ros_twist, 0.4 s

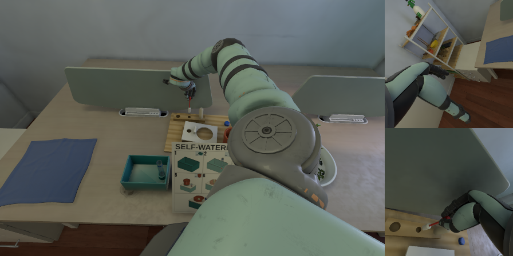R 473 -630 921, 1 0 -100, 8 -100 0, 4, tips 13 29 104, 18 44 105, 3 48 105. L 385 409 1393, 0 0 -100, -100 0 0, 81, tips 13 10 103, 18 -89 104, 3 -90 105. Base. Head -54 48. Camera 55 -64 1484, 38 -54 -75, -81 -59 3

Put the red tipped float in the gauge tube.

right_twist: {linear: {x: -0.035, y: 0.101, z: 0.168}, angular: {x: -0.01, y: 0.02, z: -0.04}}
right_gripper: {position: 0.000}
right_thumb: {thumb_x: 0.000, thumb_y: 0.005, thumb_z: -0.005}
right_index: {index_x: 0.000, index_y: -0.003, index_z: -0.003}
right_middle: {middle_x: 0.001, middle_y: -0.004, middle_z: -0.001}
left_twist: {linear: {x: 0.000, y: -0.001, z: 0.000}, angular: {x: 0.00, y: 0.00, z: 0.00}}
left_gripper: {position: 0.081}
left_thumb: {thumb_x: 0.000, thumb_y: 0.000, thumb_z: 0.000}
left_index: {index_x: 0.000, index_y: 0.000, index_z: 0.000}
left_middle: {middle_x: 0.000, middle_y: 0.000, middle_z: 0.000}
cmd_vel: {linear: {x: 0.000, y: 0.000}, angular: {z: 0.000}}
head: {pan: 0.00, tilt: 0.00}
